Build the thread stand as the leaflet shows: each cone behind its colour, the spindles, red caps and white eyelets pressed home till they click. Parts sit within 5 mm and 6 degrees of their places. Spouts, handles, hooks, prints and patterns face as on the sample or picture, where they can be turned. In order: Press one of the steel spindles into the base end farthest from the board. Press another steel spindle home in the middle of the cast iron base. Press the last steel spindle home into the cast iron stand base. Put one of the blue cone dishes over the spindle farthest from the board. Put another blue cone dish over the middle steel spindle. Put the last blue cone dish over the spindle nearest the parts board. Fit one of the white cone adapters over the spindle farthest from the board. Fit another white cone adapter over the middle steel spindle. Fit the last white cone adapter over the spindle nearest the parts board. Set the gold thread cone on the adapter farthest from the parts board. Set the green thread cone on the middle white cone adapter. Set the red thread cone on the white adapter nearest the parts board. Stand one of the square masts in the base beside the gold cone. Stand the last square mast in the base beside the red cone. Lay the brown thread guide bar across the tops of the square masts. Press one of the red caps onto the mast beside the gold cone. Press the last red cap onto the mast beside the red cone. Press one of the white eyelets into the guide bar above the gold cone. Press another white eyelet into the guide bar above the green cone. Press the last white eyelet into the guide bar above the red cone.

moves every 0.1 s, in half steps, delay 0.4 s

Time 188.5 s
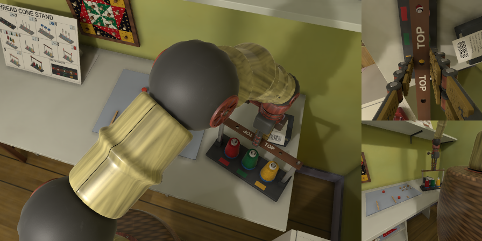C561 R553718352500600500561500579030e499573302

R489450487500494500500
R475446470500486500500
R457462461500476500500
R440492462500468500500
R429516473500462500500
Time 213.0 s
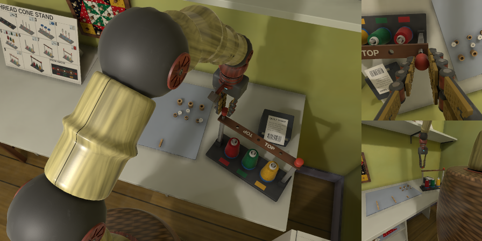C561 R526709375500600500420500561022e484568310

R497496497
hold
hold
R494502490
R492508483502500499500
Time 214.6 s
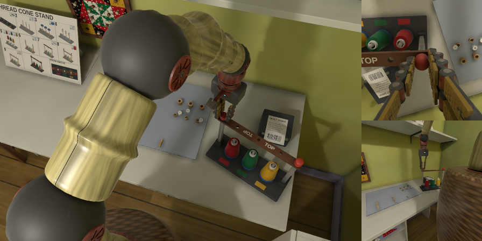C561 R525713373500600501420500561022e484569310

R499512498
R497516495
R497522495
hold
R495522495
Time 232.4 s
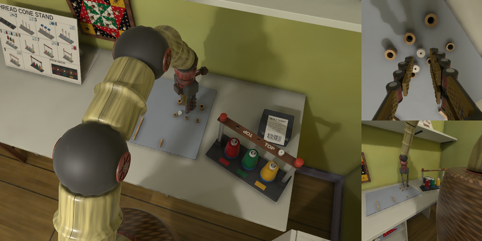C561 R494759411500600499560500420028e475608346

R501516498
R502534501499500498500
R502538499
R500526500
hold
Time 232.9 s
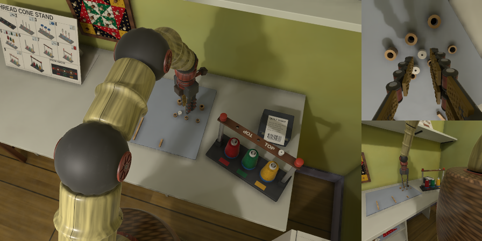C561 R494760412500600500562500421028e475610346

hold
R499496498
hold
hold
hold
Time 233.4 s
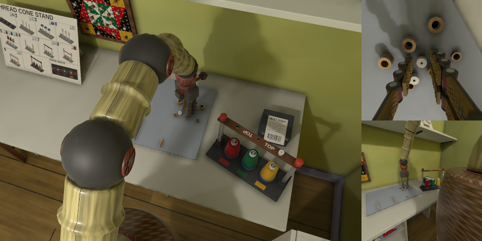C561 R495768412500600499562499421028e476616349

R498496499
hold
hold
hold
R499496498500502500472
hold
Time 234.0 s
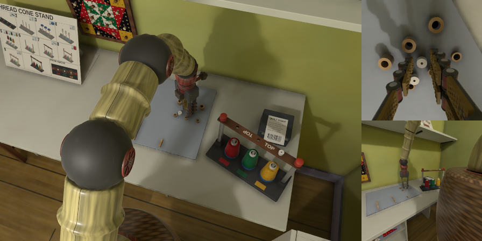C561 R495768412500600499562499421028e476616349

hold
hold
hold
hold
hold
hold
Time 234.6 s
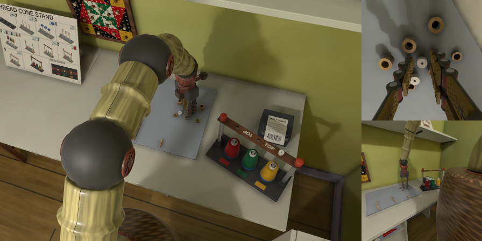C561 R495768412500600499561499421028e476616349

hold
hold
R499484498
R499466496
R502450484502508501500
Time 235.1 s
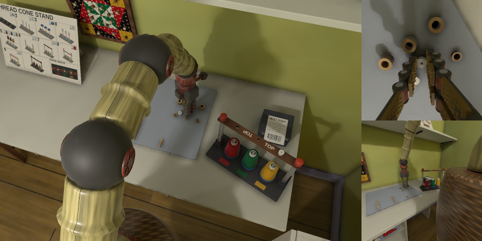C561 R495768412500600499561499421015e476616349

R508446465500522500500
R512450449500532500500
R514458444498536499500
R514466442498538499500
R516470442498538499500
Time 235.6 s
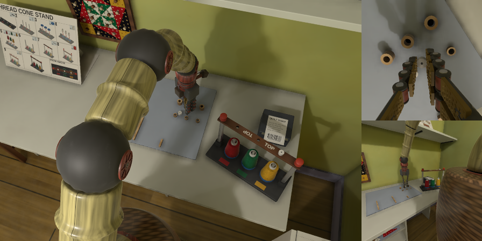C561 R495761410500600500558500418014e476611347

R516472442498538499500
R516468442500538500500
R514468442500538500500
R514468442500538500500
R514468442498538499500
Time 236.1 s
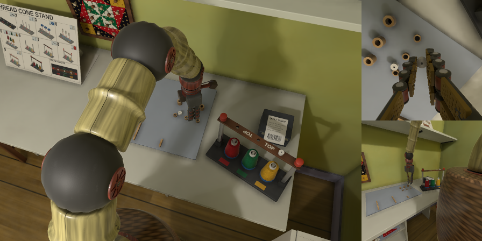C561 R499753397501600500530500405014e478598338

R514470442498538499500
R516470444498538499500
R518468445500538500500
R518468445500538500500
R518468445498538501500
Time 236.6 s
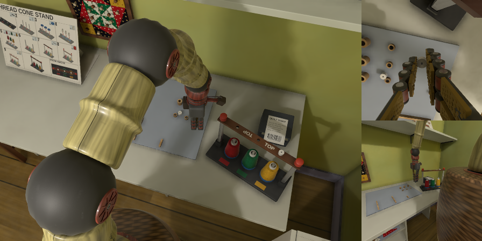C561 R504744380501600500491500400014e480588328

R520468445498538501500
R522468446498536499500
R521468448500536500500
R521466448500538500500
R523464448498538499500
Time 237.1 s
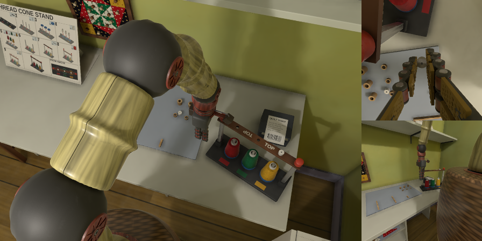C561 R509736366500600500457500410014e482579318

R525466449498538499500
R526466451498538499500
R528466454500538500500
R530464454500538500500
R533462455498538499500
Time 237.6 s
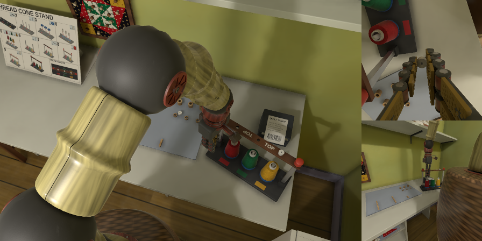C561 R515729354500600500431500428014e483571307

R534462460498538499500
R535466466498538499500
R536468475499538498500
R536470483501536498500
R536472491500536500500
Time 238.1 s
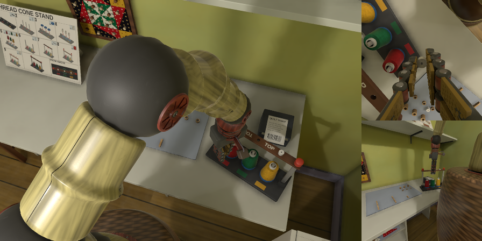C561 R524719341499600500408499460014e484565296

R536474498500538500500
R536476506500538500500
R534480512500538500500
R534482520501538498500
R536484527501538498500
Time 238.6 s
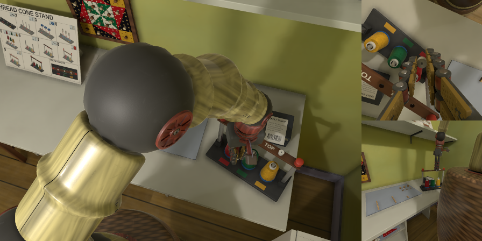C561 R534712336500600500400500494014e485562290

R534486533501538498500
R535488539500538500500
R534492543502536501500
R528498541502534499500
R520506531502530499500
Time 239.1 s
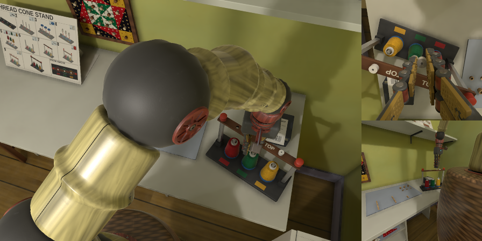C561 R544708342500600500404500529014e489563292

R510508515501522498500
R503508505501514498500
hold
hold
hold
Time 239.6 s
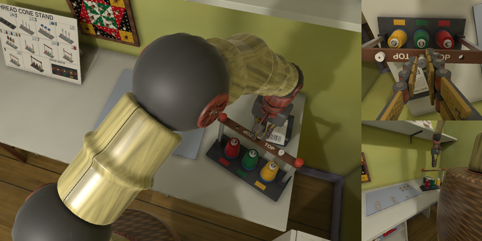C561 R552708352500600500418500557014e495567299

hold
R499508496499500502500
R497518495
R497520495
R499512498
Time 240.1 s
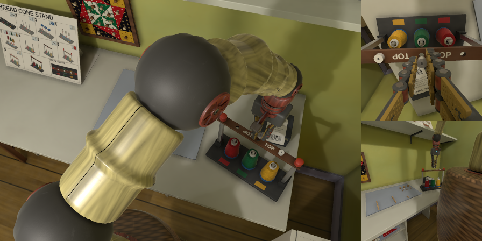C561 R552709352501600500420501560014e496568300

R499508498
R497506497
hold
R499498498
hold
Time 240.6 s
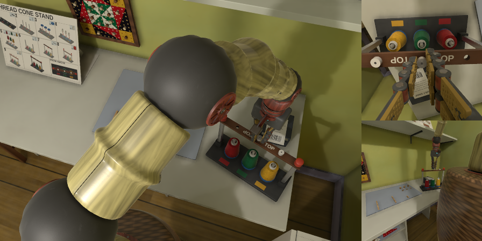C561 R552714352500600500420500561014e497571301

hold
hold
hold
R497496497
R497496495
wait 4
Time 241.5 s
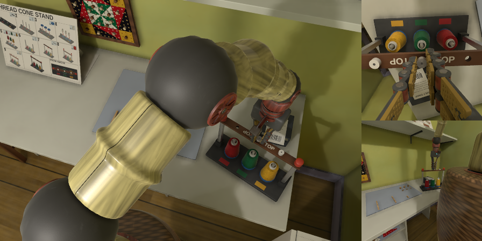C561 R552715352500600500420500560014e498571301

R497504497
R497510497
R497512497
R497516497
R497522497
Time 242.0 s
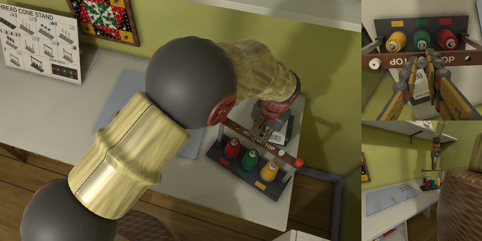C561 R552715352500600500420500560014e498571301

R497528495
R495528495
hold
hold
hold
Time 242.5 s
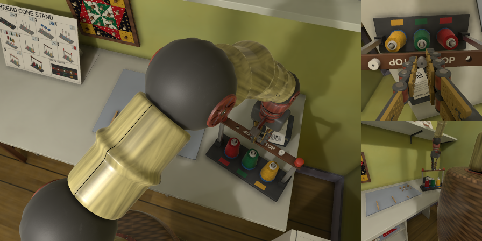C561 R553716352501600500420500560015e499572302

R494510492
R494496492
R495494495
hold
hold
hold
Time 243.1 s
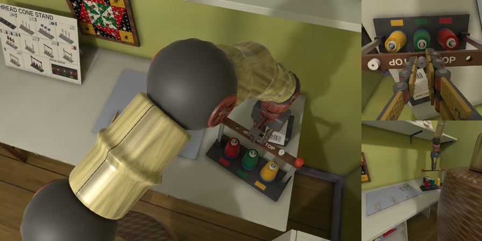C561 R553716352500600500420500561014e499572302

hold
R499494498
R499494498500500500514
R499496498
R499498498
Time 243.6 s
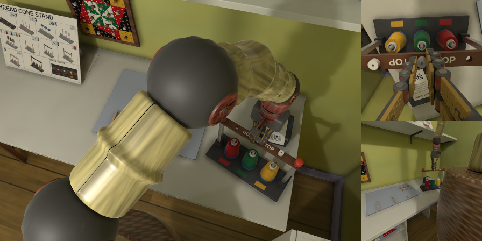C561 R552716352500600500420500560014e498572301

hold
hold
hold
hold
R496498499
R497492497
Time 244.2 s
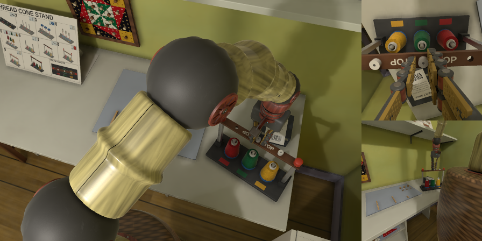C561 R552716352500600500420500561023e498572302

R495474496
R488460490
R463468471500496500500
R433490456500492500500
R412514458500488500500
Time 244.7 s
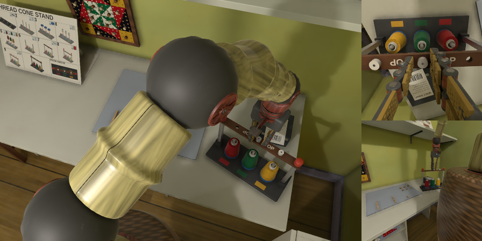C561 R552715352500600500420500560028e498571301

R407532476500488500500
R409544505500488500500
R414548532500486500500
R421548552499486502500
R431546566501488502500
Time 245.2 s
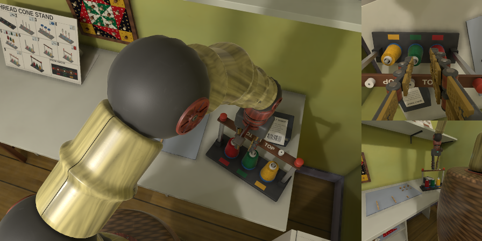C561 R537713344500600500417500555028e489564296

R439544574502490501500
R443542577502490501500
R446540580502490501500
R449540583502490501500
R451540586502490501500
